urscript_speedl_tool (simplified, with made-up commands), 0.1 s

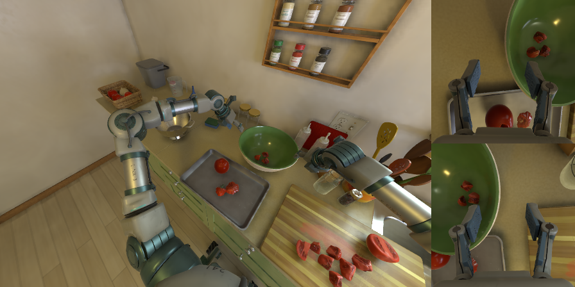R 366 487 348, 14 84 52, 71 28 -65, 62. L 101 490 564, 50 84 20, 73 -29 -62, 62. Base. Head 41 47. Camera 668, 0 73 68, 100 0 0

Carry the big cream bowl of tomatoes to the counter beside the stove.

right: speedl(in_tool([0.008, -0.006, 0.041, 0.09, 0.10, 0.00]), a=5)
right: rq_move(90)
left: speedl(in_tool([0.015, -0.007, 0.062, -0.05, 0.12, -0.06]), a=5)
left: rq_move(90)
set_base([0.000, 0.000, 0.00])
set_head([0.00, 0.00])
